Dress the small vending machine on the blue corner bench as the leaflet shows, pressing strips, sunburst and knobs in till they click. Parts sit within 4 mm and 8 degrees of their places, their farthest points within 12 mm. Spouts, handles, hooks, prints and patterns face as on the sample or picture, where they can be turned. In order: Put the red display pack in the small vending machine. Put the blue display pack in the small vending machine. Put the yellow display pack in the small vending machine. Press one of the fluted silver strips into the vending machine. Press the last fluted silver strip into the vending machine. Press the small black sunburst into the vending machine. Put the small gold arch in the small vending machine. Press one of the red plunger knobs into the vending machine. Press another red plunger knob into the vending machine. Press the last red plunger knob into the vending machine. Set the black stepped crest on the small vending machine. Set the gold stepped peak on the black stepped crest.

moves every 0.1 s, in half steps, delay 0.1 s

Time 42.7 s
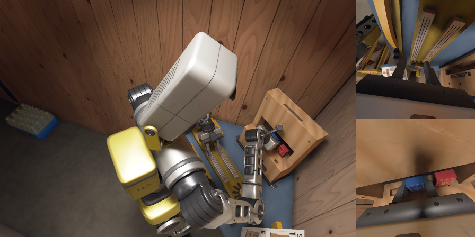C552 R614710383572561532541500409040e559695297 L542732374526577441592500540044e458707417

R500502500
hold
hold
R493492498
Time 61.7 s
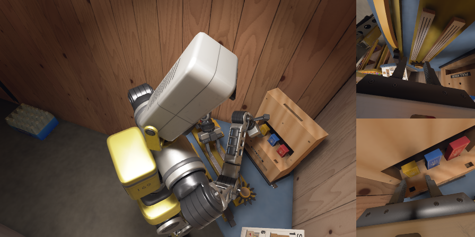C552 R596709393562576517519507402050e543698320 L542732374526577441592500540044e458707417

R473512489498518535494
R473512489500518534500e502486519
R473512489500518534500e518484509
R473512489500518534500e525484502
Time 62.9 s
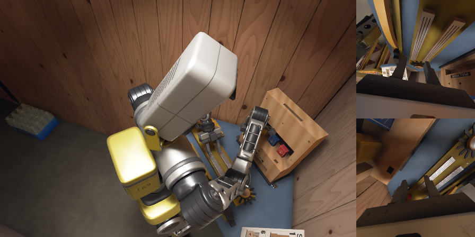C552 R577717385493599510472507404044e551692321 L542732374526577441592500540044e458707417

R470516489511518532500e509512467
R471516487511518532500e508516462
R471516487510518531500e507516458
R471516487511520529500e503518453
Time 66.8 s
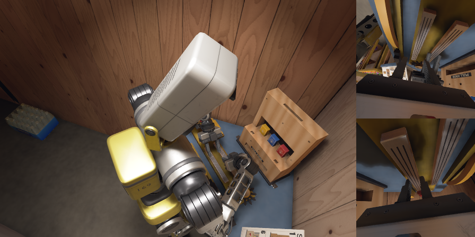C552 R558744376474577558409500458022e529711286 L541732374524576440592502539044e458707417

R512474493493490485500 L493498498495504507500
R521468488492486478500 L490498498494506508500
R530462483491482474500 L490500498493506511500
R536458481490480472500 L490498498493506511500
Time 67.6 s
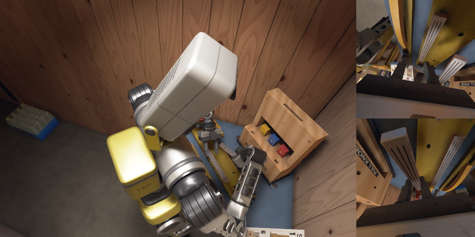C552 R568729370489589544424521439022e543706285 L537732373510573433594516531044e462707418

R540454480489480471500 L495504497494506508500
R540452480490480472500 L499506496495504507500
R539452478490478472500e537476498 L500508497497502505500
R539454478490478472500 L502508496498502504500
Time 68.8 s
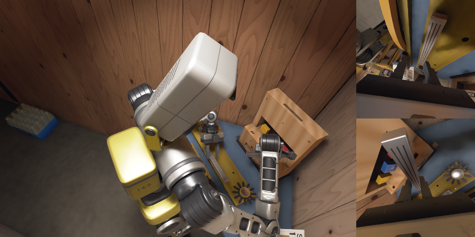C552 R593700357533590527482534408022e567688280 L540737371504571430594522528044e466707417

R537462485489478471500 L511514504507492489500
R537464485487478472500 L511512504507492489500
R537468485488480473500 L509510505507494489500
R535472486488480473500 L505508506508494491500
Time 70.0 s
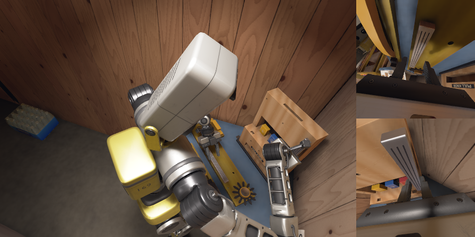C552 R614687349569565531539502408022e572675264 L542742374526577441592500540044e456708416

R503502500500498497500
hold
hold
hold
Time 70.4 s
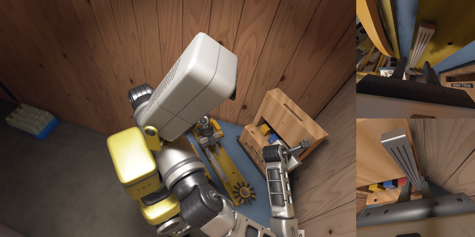C552 R615688349570564532541500409022e571675263 L542742374526576441591500540044e456708416

R503498503
R507496505
R511498507
R512498505
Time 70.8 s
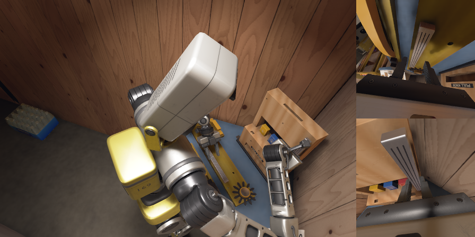C552 R616687350570564531541500409022e572675264 L542742374526576441591500540044e456708416

R511500504
R509500505
R509500505
R511500504
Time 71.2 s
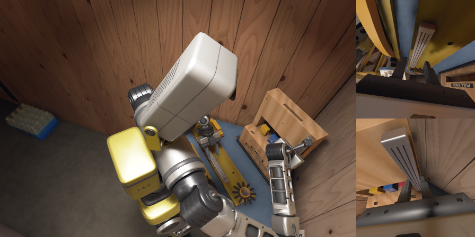C552 R618687351570564531541500409022e572674265 L542742374526576441591500540044e456708416

R511500504
R511500504
R515500506
R519500507
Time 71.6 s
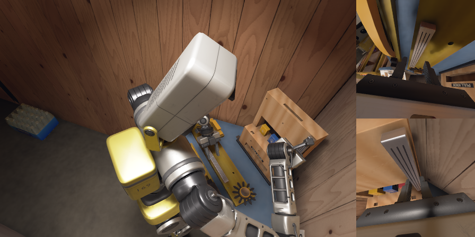C552 R619688351570564531541500409023e573674266 L542742374526576441592500540044e456708416

R522500511e500506513
R526500512 L501502502
R531500513
R536500515
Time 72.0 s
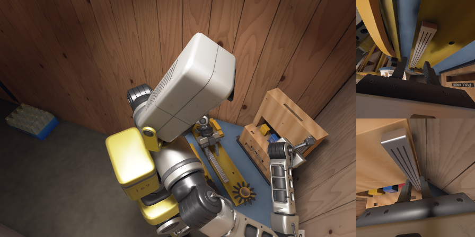C552 R619688351570565531541500409023e572675267 L541742374526576441592500540044e456708416

R537500516
R505502503500500497500
hold
R507502505
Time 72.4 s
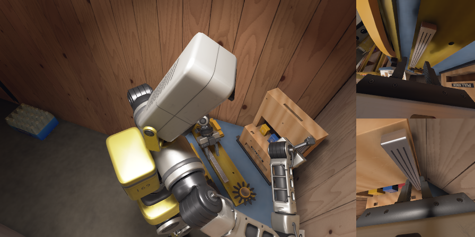C552 R619688351569566531541500409022e573675267 L542742374526576441591500540044e456708416

hold
hold
R508502504
R508500504502500496522 L505506496
R504500505 L508512488
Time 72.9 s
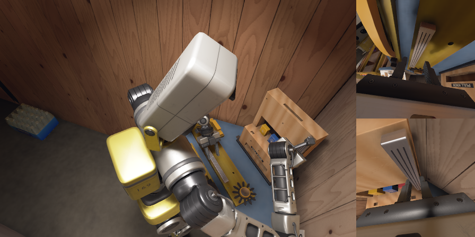C552 R619688351569566531541500409022e573675267 L542742374526576441591500540044e456708416

R500502500 L511520478
R498502501 L511526473
L511526475
L509518480
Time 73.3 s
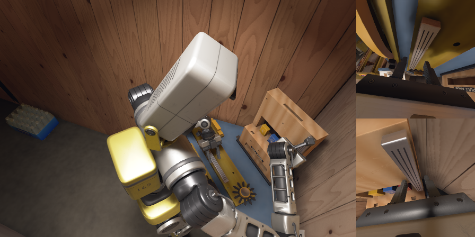C552 R620687352570564531541500409044e572675266 L543746371526576441591500540044e458709413

L505512488501500502460
L503506495501500502460
L502502499500500500468
hold
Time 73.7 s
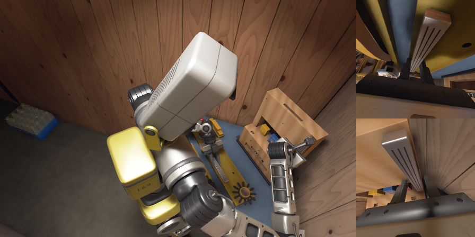C552 R620687352570564531541500409044e572675266 L545749367526577441592500540023e460710411

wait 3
R489496496 L500490500
R478492492 L500480500
R475490489500502500500 L500472500
R478494489503504503500 L500472500
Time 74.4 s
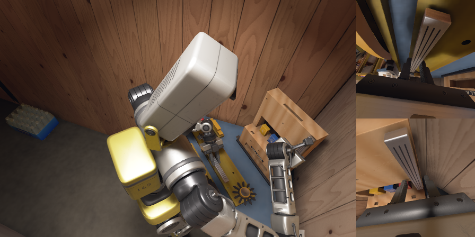C552 R617687351570564531541500409044e572675265 L545747367526577441592500540023e460709411

R484500490508510506500 L501476502504502499500
R486508493512516511500 L503482503507506496500
R486514493516522516500 L506484508513510494500
R484520490518524519500 L510480512519514492500
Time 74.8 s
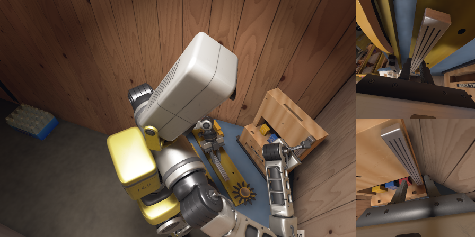C552 R613686349569566530534506406044e571676265 L545742368526578443592498539023e461709413

R483522488519526520500 L514474517524516491500
R483524488519526520500 L517472517525518490500
R481524490519526520500 L518472519525518490500
R483526488518526519525 L518472519525518490500
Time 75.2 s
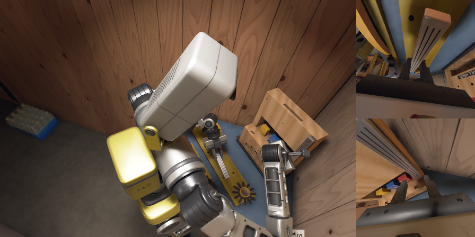C552 R610691346565571527514523404044e569680265 L548737371525585453595487527023e467707416

R483526488518528519500 L519468520525518490500
R481526490519528520500 L519466520525518490500
R481526490519526520500 L521466522525518490500
R480528488518526519500 L522466523525518490500e536486512
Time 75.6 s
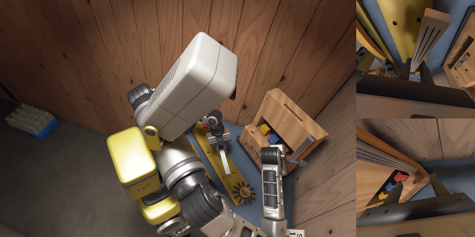C552 R606697344558578525488538408069e564685265 L552730376527591468596474508023e476703421

R480528488518526519500 L522464523525518490500
R480528488519528520500 L523462522525518490500
R478528489519528520500 L525460524525518490500
R478528489518526519500e468526496 L526460525522518489500
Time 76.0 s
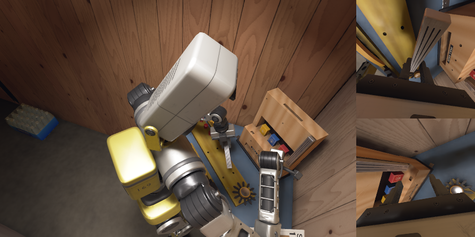C552 R602702342552582525467546418069e561689264 L557723380530593480594468492023e482700423

R478528489518526519500 L526460525524518491500
R480530488518526519500 L526458525525518490500
R480530488518528519500 L526458525525518490500
R477530488519528520500 L526458525525518490500
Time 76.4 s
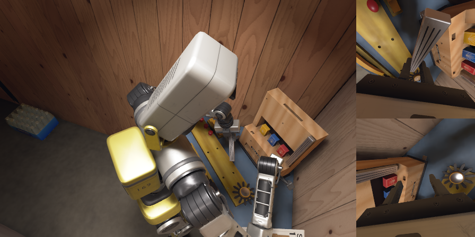C552 R597708339545585527445550433069e554694262 L562714385535593492590464473023e490694427

R475530489519526520500 L527458527524520491500
R475530489518526519500 L529456525524520491500
R477530488518528519500 L529456525524518491500
R477532488518528519500 L529458525525518490500
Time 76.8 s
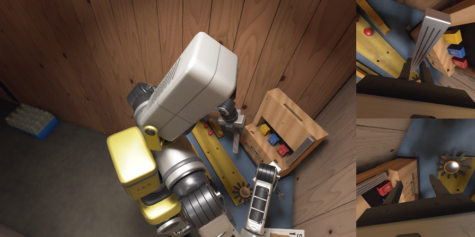C552 R592716337538587531424549456069e544699259 L569704392542591505581465452023e498686431

R475532489518526519500 L529460525525518490500
R475530489517526520500 L530462524526518491500
R474530488518526522500e450518492 L530462524525518492500
R474532488519526520500 L530464524525518492500
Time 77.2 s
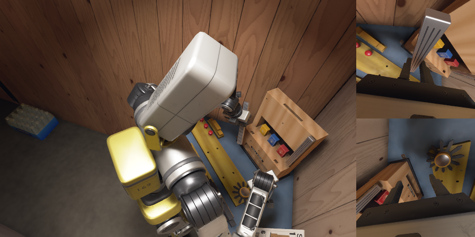C552 R587721334533588535413542476069e537702257 L574697396549586514572470438023e501680434

R475532489518528519500 L528468524524518491500
R475530489517528520500 L528472521525520490500
R477530488518526522500 L528478521526520491500
R477528488519526520500 L529482520526518491500
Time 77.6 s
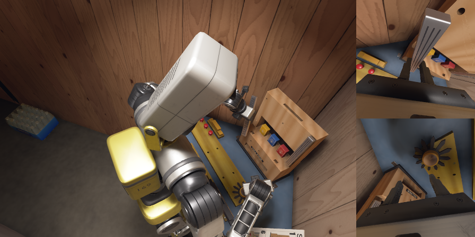C552 R582728332527587541405530499069e526705256 L580690401556580522561478424023e503674437

R477528488518526519500 L527488517524518491500
R478528489517526520500 L526494515524518491500
R481526490517526520500 L521500513524516491500
R482522491517524517500 L519504510522514492500
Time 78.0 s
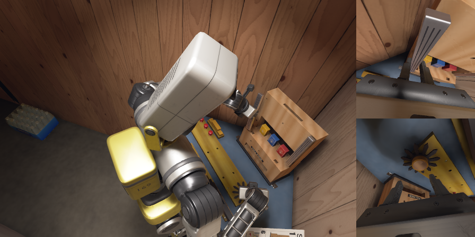C552 R577735329522585549403512523069e512706255 L587687405565570529547492412023e503670439

R486516493513518513500 L514506507516512494500
R491512495509512511500 L508504504510508497500
R496506498505506506500 L504502502
R498502501501502502500
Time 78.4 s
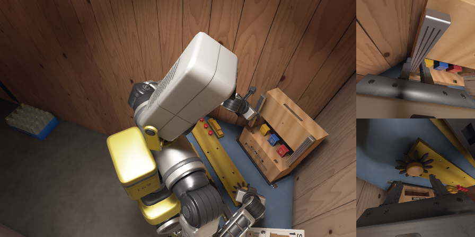C552 R574738328521582553406501535069e507706255 L589688407570565531541499409023e502670440

R500500500
hold
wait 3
L499502498
hold
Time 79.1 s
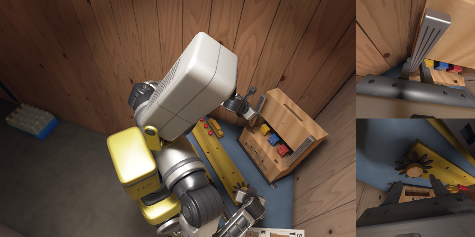C552 R574738328520582553407500536069e507706255 L590688407570564531541500409023e502670440

hold
hold
L503498500
L508498501502500499500
L511496501
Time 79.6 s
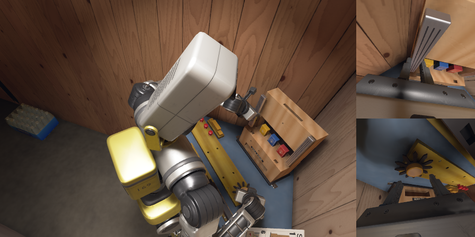C552 R574738328521582553407500536069e507706255 L590688407570564531541500409023e503670440

L511498501
L511498504
L511500507
L511500504
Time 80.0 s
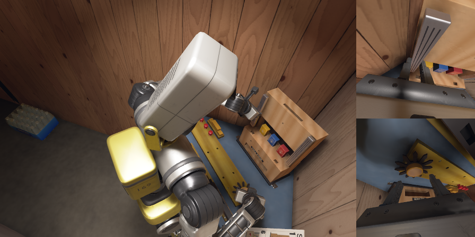C552 R574738328521582553407500536069e507706255 L592688407570564531541500409023e504670439

L511500504
L511498504
L511500504
L512500505
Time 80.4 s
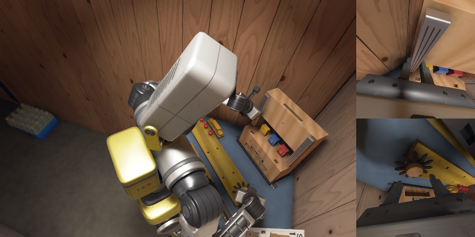C552 R574738328521582553407500536069e507706255 L594688408570564531541500409023e504669439

L516500507
L520500509
L526500510
L530500511
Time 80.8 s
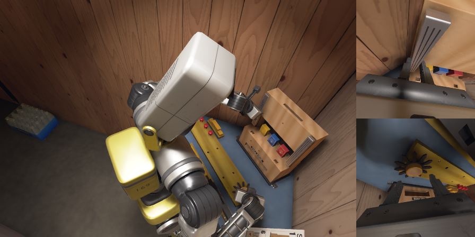C552 R574738328521582553407500536069e507706255 L594688408570564531541500409023e505669439

L534500513
L538500515
L507506502500500500500
L508502501500500497500
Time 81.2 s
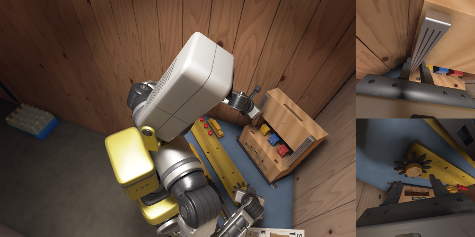C552 R573737328521582553407501536069e507706255 L594688408569566531541500409023e505669438

L508502501
hold
hold
hold
L503502500500500500500
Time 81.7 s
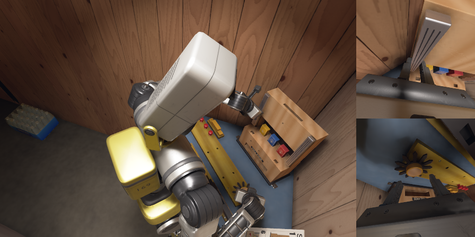C552 R574738328521582553407500536069e507706255 L594688408569566531541500409023e505669439

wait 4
L500500500
hold
hold
hold
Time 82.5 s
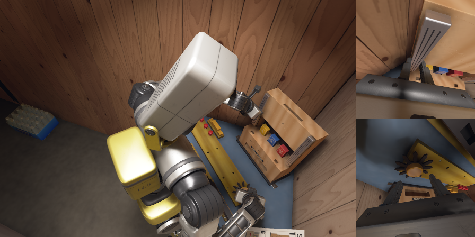C552 R574738328520582553407500536069e507706255 L594688408569566531541500409023e505669439

R501512504 L503500500500500497521
R502526509 L506500501502502496500
R503536513
R506540513
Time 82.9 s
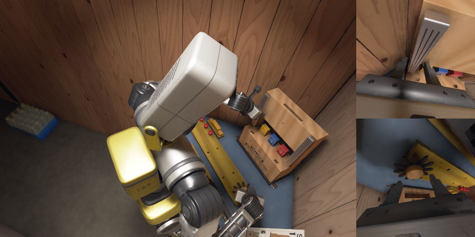C552 R574741329520582553407500536069e507706256 L595688408570564531540500408044e505669439

R506534511
R504522507502500499460
R501512504502500499460
R500508503500500500460
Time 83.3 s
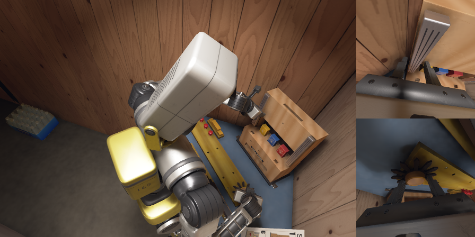C552 R575747331521582554407500536048e507707258 L595688408570564531540500408044e505669439

R498506501500500500490
R498506501500500500490
R498506501498500501490
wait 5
L504500502
hold
hold
R498492501 L493496498
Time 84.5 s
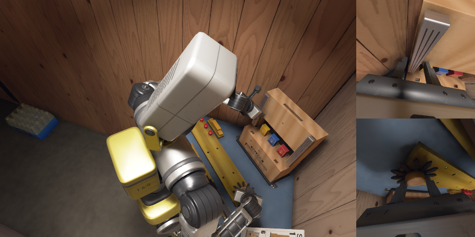C552 R576747331521582554407500536047e507707258 L595688408570564531540500408043e505669439

R498478501 L484494493
R500468500 L477492491
R502468499500498497500 L477492491499498498500
R504476502499494493500 L481496493494496499500
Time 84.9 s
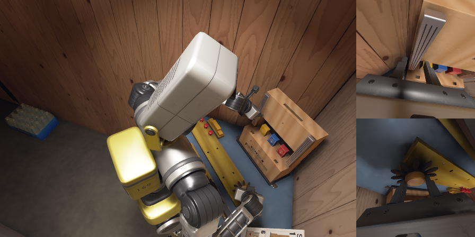C552 R575743331521582553407500536047e508707258 L591686407570564531540500408044e504669440

R505480506496490485500 L484502493488492502500
R508478509492484478500 L481510493480490504500
R511474514491480474500e514500499 L474514490474486503500
R514472517490478472500e518500500 L471520490473484505500
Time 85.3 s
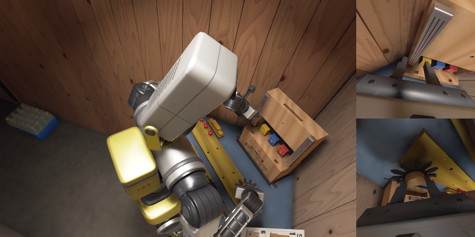C552 R577737333527581552404516525047e510707256 L586688405567569527547488413044e502671440

R512470518489478471500e520498499 L470520489473484505488
R514470520489478471500e524498498 L470522489470484504500
R512470521489476471500e526498500 L467524488470486504500
R515468521489476471500 L467526488470486504500
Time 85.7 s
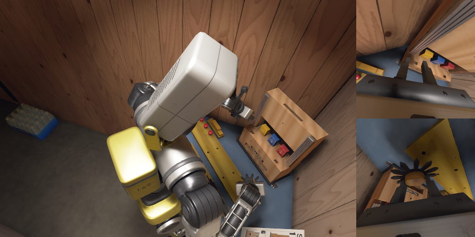C552 R579732337535579551407535509047e514707256 L581692403563575520556474421032e499675439

R515466521489478471500 L467526488470484504500
R515466524491478471500 L467528488471484503500
R515466524491478471500 L466528487470486501500
R516464526489478471500 L463528487470486501500
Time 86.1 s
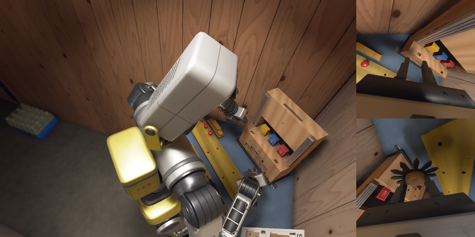C552 R583725342543574551417554491047e520706256 L574697400559580510565460435032e493680440

R515462527489478471500 L460532486468484503500
R516462528489478471500 L460534486468484503500
R516460528489478471500 L457534486470486501500
R516458531490478472500 L454534486472486500500
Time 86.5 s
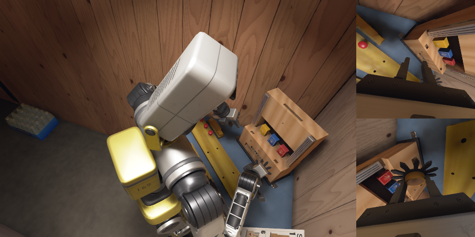C552 R586717348550569553433569473047e528705258 L565704397558582498572448454032e483686440

R516458531490478472500 L450538484470486501500
R517456533489478471500 L448540484470484501500
R518454534489478471500 L446540482472484500500e418518492
R518452534489478471500 L442542480470484499500
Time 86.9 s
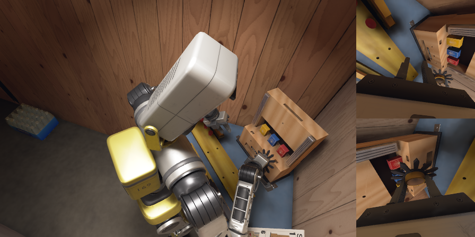C552 R589708354556562556455579457047e537704261 L554712394558580486576440475032e468690440

R518452537489478471500 L438544481470484499500
R518450537489478471500e542488525 L434546480472484500500
R518448540490476472500e541486528 L431548476472484500500
R519446542490478472500e546482527 L428548476470482499500
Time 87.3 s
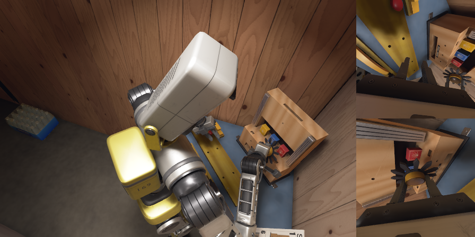C552 R593697362559554560481581445047e546701266 L541722389561576477577437497032e448691439

R519446542490478469500e547476529 L426548476472482500500
R519444542490478469500e546474527 L430546478474484500500
R519444542489478471500e544472528 L435542478476486499500
R516448538490480475500 L445534481479488499500
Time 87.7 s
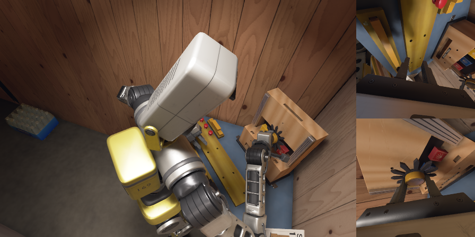C552 R597686371559546566508578438047e556696271 L526731384565570470576438520032e429686435

R514456533492482478500 L456526484484490500500
R510468525495488481500 L470520489490494500500
R508480516497492487500 L481514493493496501500
R504490507 L490506498496498501500
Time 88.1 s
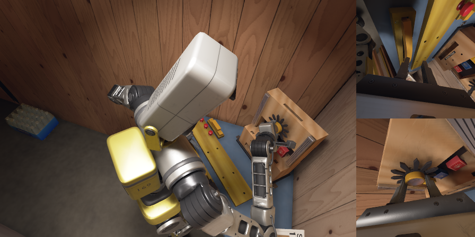C552 R600677378559541570527571435047e563691276 L518736381567566467574441531032e419681432

R501496502499498498500 L496502498
hold
hold
hold
R504498499
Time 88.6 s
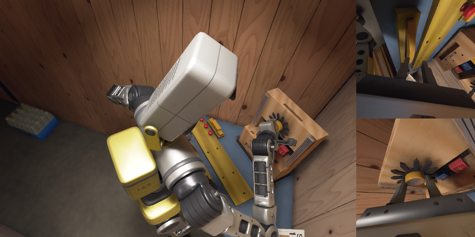C552 R600677378558541570529570435047e564690277 L517737381567566466574441532032e418681432

R509498498
R511498501
R511500504
R509498505
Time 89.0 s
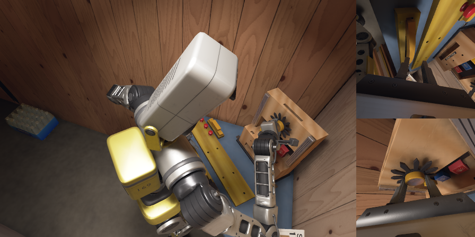C552 R602676378558541570529570435047e565689277 L517737381567566466574441532032e418681432

R509498505
R511500504
R511500504
R511500504
